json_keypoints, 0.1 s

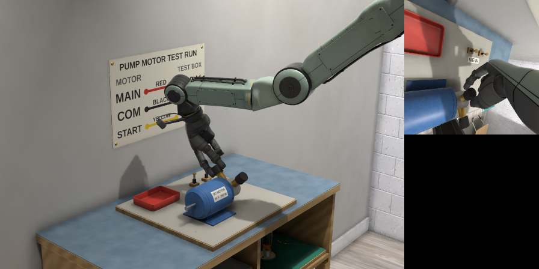R 618 -10 121, -68 18 -71, 36 -76 -54, 2, tips 2 41 148, 37 70 150, 8 53 91, -13 48 82. Base. Camera -63 1484 751, 42 -86 -30, -90 -44 0
{"arm": {"points": [700.0, -31.7, 206.2, 614.2, -1.3, 127.2, 621.9, -17.9, 115.4], "thumb": [2.0, 40.9, 148.5], "index": [37.1, 70.5, 149.9], "middle": [8.0, 53.1, 91.3], "ring": [-13.4, 47.9, 81.6]}, "base": [0.0, 0.0, 0.000]}

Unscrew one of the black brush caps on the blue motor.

{"arm": {"points": [699.9, -32.4, 205.7, 613.0, 0.3, 128.5, 622.9, -20.7, 113.4], "thumb": [3.0, 35.9, 148.5], "index": [37.1, 75.5, 149.9], "middle": [7.7, 53.1, 90.7], "ring": [-13.4, 48.0, 80.8]}}
